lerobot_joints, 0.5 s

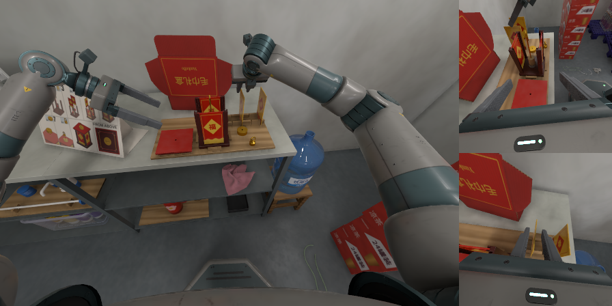R joints 85 25 -70 96 -133 87 59, 797 -85 1033, 70 6 -71, 8 -100 0, 32. L joints 59 56 -34 107 -74 79 -28, 606 238 1042, 22 -73 -64, -96 -29 0, 128. Torso joints 627. Base. Camera 134 -1 1350, 67 -2 -74, -3 -100 0
{"right_j1.pos": 84.6, "right_j2.pos": 24.7, "right_j3.pos": -69.5, "right_j4.pos": 95.9, "right_j5.pos": -132.8, "right_j6.pos": 86.8, "right_j7.pos": 59.4, "right_grip.pos": 25, "left_j1.pos": 59.2, "left_j2.pos": 56.0, "left_j3.pos": -34.0, "left_j4.pos": 106.9, "left_j5.pos": -74.1, "left_j6.pos": 78.6, "left_j7.pos": -28.1, "left_grip.pos": 100, "t1.pos": 626.6, "forward.pos": 0.0, "left.pos": 0.0, "turn_left.pos": 0.0}

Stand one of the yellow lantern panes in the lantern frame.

{"right_j1.pos": 81.9, "right_j2.pos": 24.3, "right_j3.pos": -70.7, "right_j4.pos": 93.9, "right_j5.pos": -135.3, "right_j6.pos": 83.7, "right_j7.pos": 59.0, "right_grip.pos": 25, "left_j1.pos": 59.2, "left_j2.pos": 56.0, "left_j3.pos": -34.0, "left_j4.pos": 106.9, "left_j5.pos": -74.1, "left_j6.pos": 78.6, "left_j7.pos": -28.1, "left_grip.pos": 100, "t1.pos": 626.6, "forward.pos": 0.1, "left.pos": 0.0, "turn_left.pos": 0.0}
